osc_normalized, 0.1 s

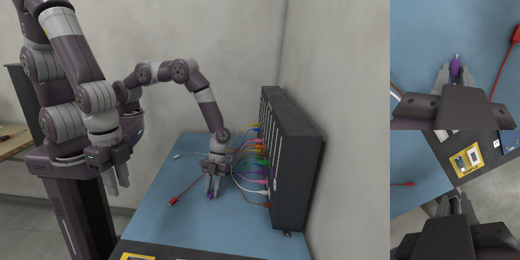R 255 -292 230, 5 -2 -100, -30 -95 0, 26. L 460 -21 16, -11 -35 -93, -96 29 0, 26. Base. Camera 526 -681 562, -17 90 -40, 98 17 -3

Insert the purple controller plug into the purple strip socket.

[0.000, 0.000, 0.000, 0.000, 0.000, 0.000, 0.45, 0.000, 0.000, 0.000, 0.000, 0.000, 0.000, 0.45, 0.000, 0.000, 0.000]
